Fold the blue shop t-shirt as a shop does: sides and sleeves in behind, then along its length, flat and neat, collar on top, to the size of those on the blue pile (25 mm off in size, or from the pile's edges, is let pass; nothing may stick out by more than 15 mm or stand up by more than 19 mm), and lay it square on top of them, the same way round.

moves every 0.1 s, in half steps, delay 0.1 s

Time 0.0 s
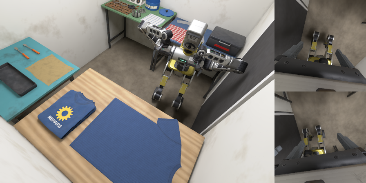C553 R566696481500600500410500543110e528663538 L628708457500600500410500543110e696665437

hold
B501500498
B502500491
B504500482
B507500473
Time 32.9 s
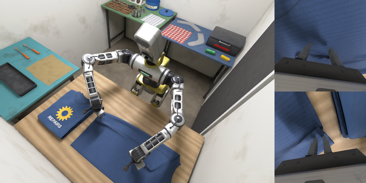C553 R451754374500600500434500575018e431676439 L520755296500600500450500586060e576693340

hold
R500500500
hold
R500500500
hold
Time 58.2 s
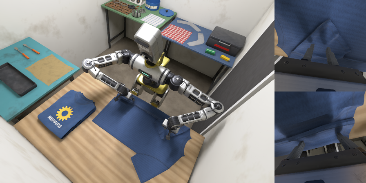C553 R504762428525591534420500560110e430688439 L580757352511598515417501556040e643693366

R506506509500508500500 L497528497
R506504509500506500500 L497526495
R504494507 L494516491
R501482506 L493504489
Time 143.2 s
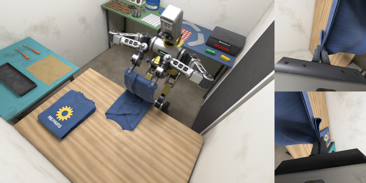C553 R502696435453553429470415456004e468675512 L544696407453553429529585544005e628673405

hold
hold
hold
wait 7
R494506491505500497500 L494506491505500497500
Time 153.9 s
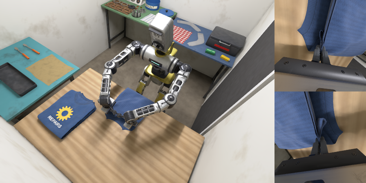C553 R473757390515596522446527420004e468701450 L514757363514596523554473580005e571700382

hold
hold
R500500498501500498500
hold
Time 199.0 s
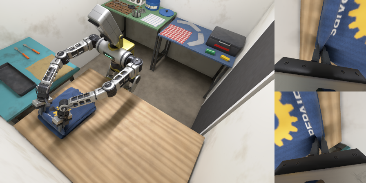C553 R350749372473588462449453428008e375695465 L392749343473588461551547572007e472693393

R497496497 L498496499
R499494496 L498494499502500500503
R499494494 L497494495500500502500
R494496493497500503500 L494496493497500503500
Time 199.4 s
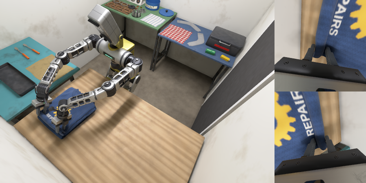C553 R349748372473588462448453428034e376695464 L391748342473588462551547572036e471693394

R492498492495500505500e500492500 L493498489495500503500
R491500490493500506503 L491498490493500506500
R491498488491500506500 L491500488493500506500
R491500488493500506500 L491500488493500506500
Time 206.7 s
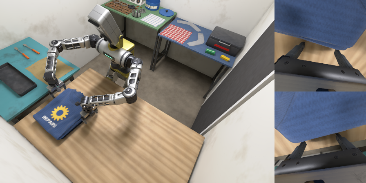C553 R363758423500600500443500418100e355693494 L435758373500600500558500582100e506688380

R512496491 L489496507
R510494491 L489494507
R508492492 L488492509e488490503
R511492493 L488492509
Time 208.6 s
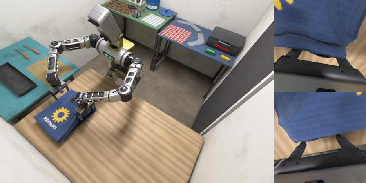C553 R370755419500600501443501418100e358691489 L427755379500600500558500582100e498686381

R493500504 L511500493
R485500508 L516500490
R484498510 L516498488
R486498510 L516498488
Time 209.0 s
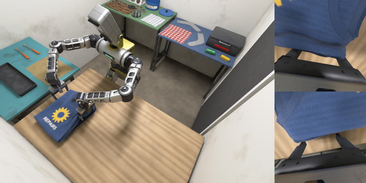C553 R368755420500600500443501418100e357691490 L429755378500600500558500582100e501686381

R486498510 L514498488
R487490505499500502500 L510490489499500502500
R488478501495500503500 L505478488497500503500
R489472499493502504500 L505470486495500503500
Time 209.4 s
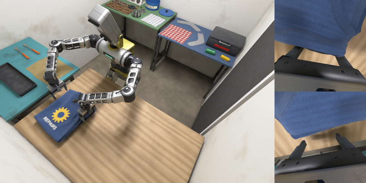C553 R366754421500600500443500418100e356691492 L432754376499600499558501582100e503686380

R487470499493502506500e497480511 L503470487493500506500e515476500
R489470497493500506500 L501470489493500506500e515478500
R489470497493500504500 L503470489495500503500
R492468494493500504500 L497466488495500505500
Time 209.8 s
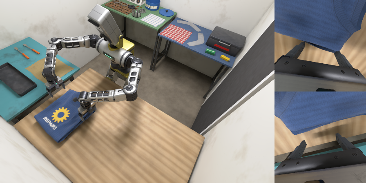C553 R363747420496600494442493419100e355687495 L433747373496600494558507581100e506682380

R497460486493500506500 L489460490491500506500
R500454482492500508500 L485456491491500506500
R499454480490500509500 L483454490491500506500
R501456479491500506500 L483454490491500506500
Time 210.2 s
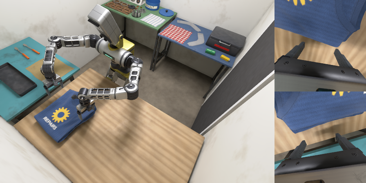C553 R362739418492599488442486419100e355684496 L431739371492599489557514581100e507678381

R501454479491500506500 L482454492489500507500
R500454482491500506500 L482454492490500509500e498474507
R500456482491500506500 L484454492492500508500
R500468485493500506500 L488468493495500505500
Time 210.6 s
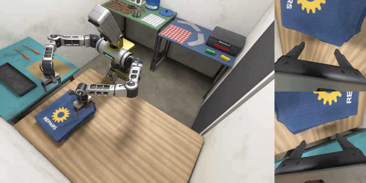C553 R362727413487597481444477421100e356679494 L427727368486597481556524579100e507672382

R500484492 L495486497
Re502490500
L500500500
hold
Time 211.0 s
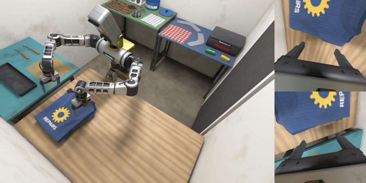C553 R362724412485596478444474421100e357678494 L426724368484597479556526579100e507672383

R500502500500500500497 L500502500500498500497
R500506502 L502502501506492500500
R500512506501500498497 L509504502517482504497
R500516510503500497500 L513506501525474508500
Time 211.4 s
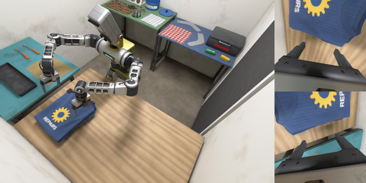C553 R363725412485596478444474421097e357678494 L426724368485597481554525581097e507672382

R500516510505500497497 L513506501527472508497
R500516510505500497500 L511504503527474508500
R500516510503500497497 L511504503527474508497
R500516510503500497500 L511504503527472508500
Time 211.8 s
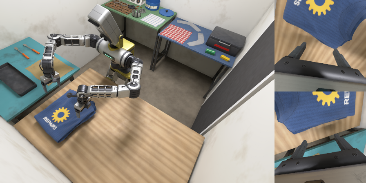C553 R362728414487597482443478421092e356679495 L429726368481598496535511593091e511675381

R500516508503500497497 L513506503527472508497
R500516508503500497500 L513506503527474508500
R500516510503500497497 L513504503527474508500
R500516510503500497500 L513506503527472508500e526510498
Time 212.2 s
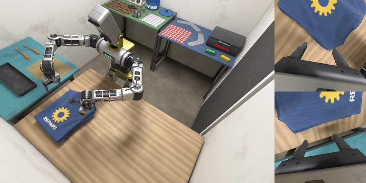C553 R363732416489598484443481420086e356681496 L431727369474596511515493599085e516679380

R500518508503500497497 L511504503527472508495
R500516508505500497500 L511504503527474508500
R500516510 L513506503527474508497
R502518508503500497500 L512508505529474507500
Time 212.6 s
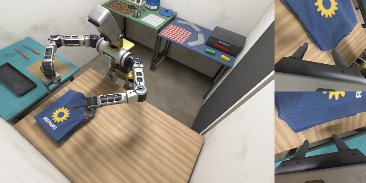C553 R362735418491599487443484420080e355683496 L434728370464590523496474596080e522682380

R504520507503500497497 L508510508530478505497
R503522505505500497500 L506512507530480505500
R503522505505500497500 L506514507528480505497
R505520505503500497500 L508512508528480505500
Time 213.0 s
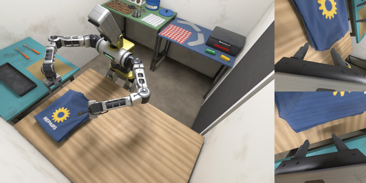C553 R363740420493599490442488419077e355685496 L436730371455582535481453586074e527687380

R506520507503500497500 L506512509530480503497
R506522507505500497500 L506514509530480503500
R505522505505500497496 L506514509530478505497
R505520505503500497500 L508512508530478505500
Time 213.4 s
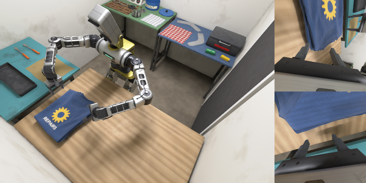C553 R364744421496600494442492419077e355687496 L437733373446572544471435570068e532692381

R505520505503500497500 L508512508530480505500
R506522507503500497500 L506514509530480505500
R505522505505500497497e501502496 L506514509530480503495e520512505
R503520505505500497500 L506512509528480503500
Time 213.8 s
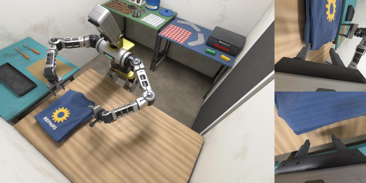C553 R365750422498600497442497419070e355689495 L439736375434557549464418545060e539697383

R505520505503500497500 L506512509528480505500
R507522504 L502514510524486504500
R506518500502500500500 L496516509514494505500e505526505
R507518496 L490518509506498507500e499532504
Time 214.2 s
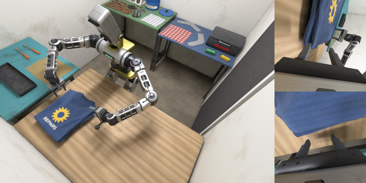C553 R367753423500600499442499419070e355690494 L440738377427546550462411526060e542700384

R509518496 L488518509504500507500
R507518496 L488516509504500507500
R507518496 L490516509503500505500
R505514497 L493512506503500503500e497520503
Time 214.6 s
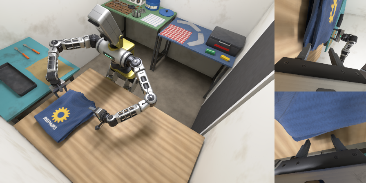C553 R368757422500600500442500419070e356692493 L437742379424540551467408522060e541706385

L497506505
hold
hold
hold
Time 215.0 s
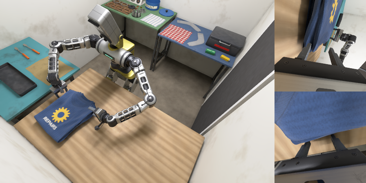C553 R369759422500600500442500419070e356693492 L436744380423538552468407521060e541708385

L496502501
L493504504500500502500
L491506506e497514503
L490506509e499514504
L488504509498498500500e496510501
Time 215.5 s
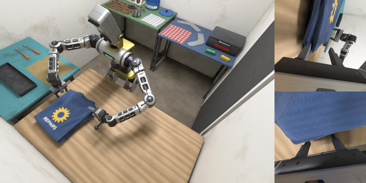C553 R369759422500600500442500419070e356693492 L435745381423537552469407520060e540710386

L484502510
L483500513500500500500
L483500513
L484498510
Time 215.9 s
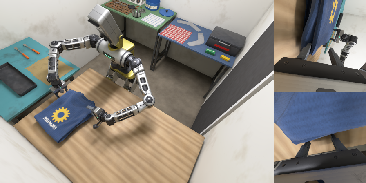C553 R369759422500600500442500419070e356693492 L431745383423537551469407521060e538712385

L486498510
L484498512
L483498513
L483498513
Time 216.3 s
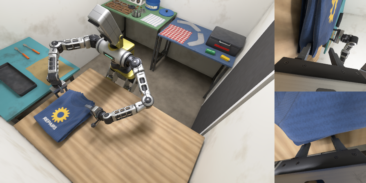C553 R369759422500600500442500419070e356693492 L428745386423538551469407521060e536712385

L484498512
L486500512
L492502508
hold
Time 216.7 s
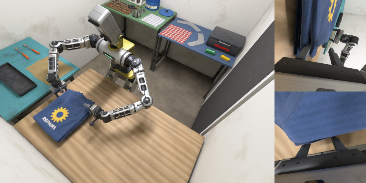C553 R368759422500600500442500418070e356693492 L426744387423538551469407521060e535712384

hold
hold
hold
hold
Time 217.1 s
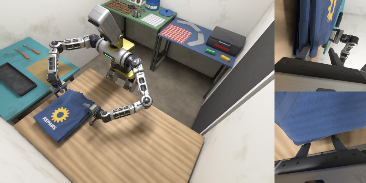C553 R368759422500600500442500418070e356693492 L426744387423538551469407521060e535712384

L500506502
hold
L500508502
L499508502
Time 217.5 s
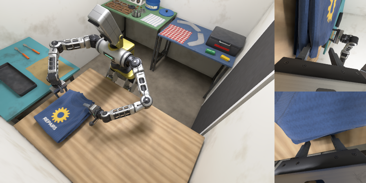C553 R368759422499600500442500418070e356693492 L426744387423537551469407521060e535712384

L499508502
hold
L499510504
hold
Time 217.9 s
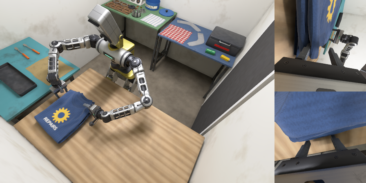C553 R368759422499600500442500418070e356693492 L426744387423537551469407521060e535712384

L499512504
hold
R500500500500500500500 L498500500500500500500
L499500502
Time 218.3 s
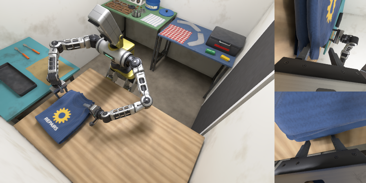C553 R368759422499600500442500418070e356693492 L426744387423537551469407521059e535712385

hold
hold
hold
hold
hold
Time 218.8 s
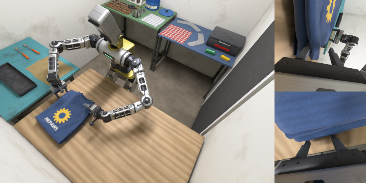C553 R368759422499600500442500418070e356693492 L426744387422538551469407521060e535712384

hold
hold
hold
hold
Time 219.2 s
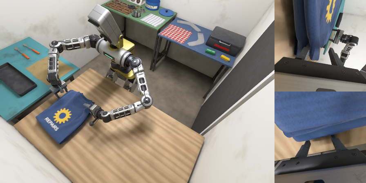C553 R368759422499600500442500418070e356693492 L426744387422538551469407521060e535712384

hold
hold
hold
hold
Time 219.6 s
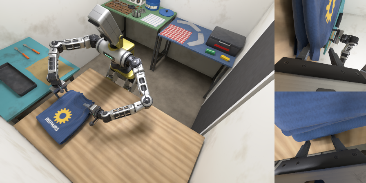C553 R368759422499600500442500418070e356693492 L426744387422538551469407521060e535712384

hold
hold
hold
hold
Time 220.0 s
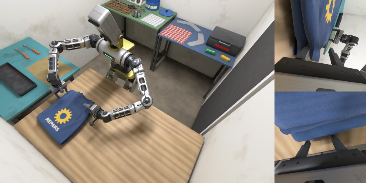C553 R368759422499600500442500418070e356693492 L426744387422538551469407521060e535712384

hold
hold
hold
hold
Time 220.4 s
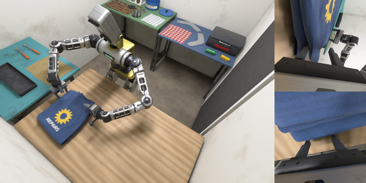C553 R368759422499600500442500418070e356693492 L426744387422538551469407521060e535712384

hold
hold
hold
hold
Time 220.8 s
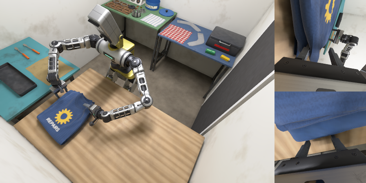C553 R368759422499600500442500418070e356693492 L426744387422538551469407521060e535712384

hold
hold
hold
hold
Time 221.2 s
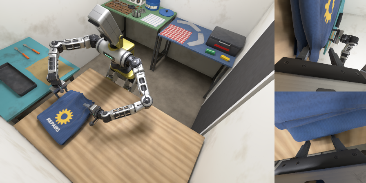C553 R368759422499600500442500418070e356693492 L426744387422538551469407521060e535712384

hold
hold
hold
hold
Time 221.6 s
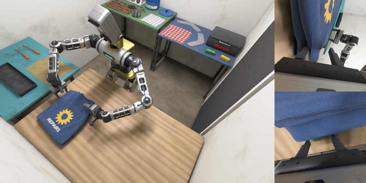C553 R368759422499600500442500418070e356693492 L426744387422538551469407521060e535712385

hold
hold
hold
hold
